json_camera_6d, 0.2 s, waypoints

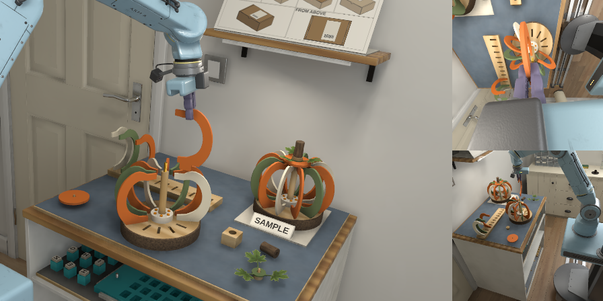R -80 -85 1018, 5 96 29, -31 29 -91, 5. Base. Camera 610, 12 -93 -34
{"arm": {"position": [-0.080, -0.085, 1.018], "rotation": [0.950, 0.048, -0.307, -0.308, 0.292, -0.906], "gripper": 0.005}, "base": [0.000, 0.000, 0.000]}

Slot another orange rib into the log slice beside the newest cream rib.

{"arm": {"position": [-0.083, -0.029, 1.029], "rotation": [0.914, 0.077, -0.399, -0.405, 0.268, -0.874], "gripper": 0.000}, "base": [0.000, 0.000, 0.000]}
